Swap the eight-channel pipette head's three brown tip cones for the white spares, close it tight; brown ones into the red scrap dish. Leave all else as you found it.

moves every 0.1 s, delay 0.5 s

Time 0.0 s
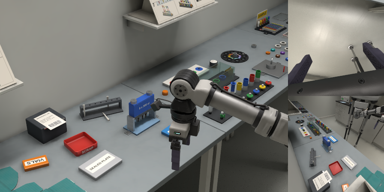C530 R527690498500600500533500594110e609658473

hold
R500498500
R500491500e500491500
R500482500e500482500
R500474500e500476501
R500474500e499477501
R500475500e499477501
R500478500e500478500
R500479500e500479500
R500480500e500479499
R500485500e501480498
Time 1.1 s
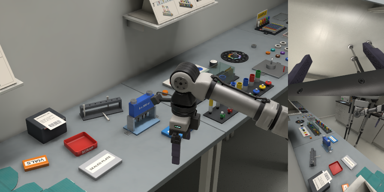C530 R527683498500600500533500594110e609652473

R500493500
hold
hold
hold
hold
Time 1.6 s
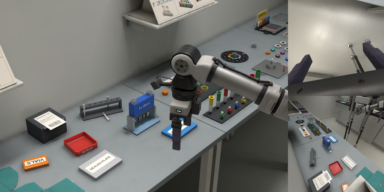C530 R527671498500600500533500594110e609641474

hold
Re496507498
Re494516495
Re491519495
hold
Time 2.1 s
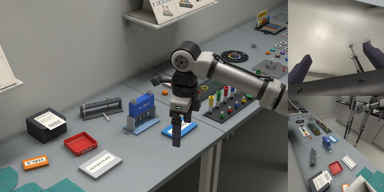C530 R527670498500600500533500594110e609638473

hold
hold
B501499499
B507497494
B517492485
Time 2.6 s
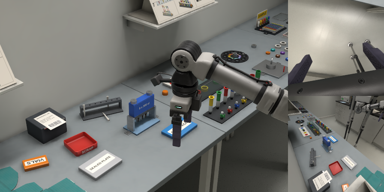C530 R527669498500600500533500594110e607643472

B529486474
B540480464
B548476456
B554473451
B559470447
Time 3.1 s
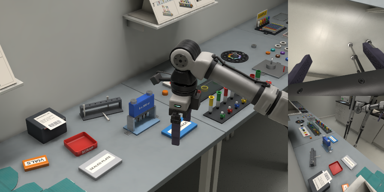C530 R526669501500600500534500594110e606644473

B562468444
B562468443
B559469445
B555472450
B549475455
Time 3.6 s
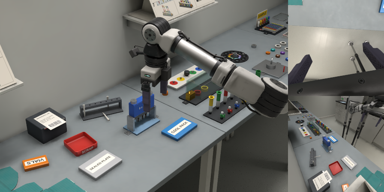C530 R508669546500600500547500588110e585644504

B541479462
B532484470
B522490481
B510495491
hold
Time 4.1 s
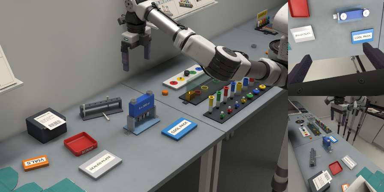C530 R494669611500600500563500578110e562643555

hold
hold
hold
hold
hold
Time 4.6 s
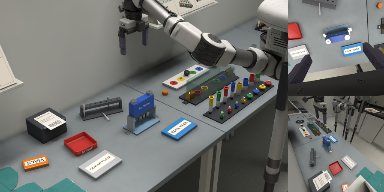C530 R492670638500600500569500572110e554643581

hold
hold
R500507499500498500460
R500516497500496500460
R499529493500493500460
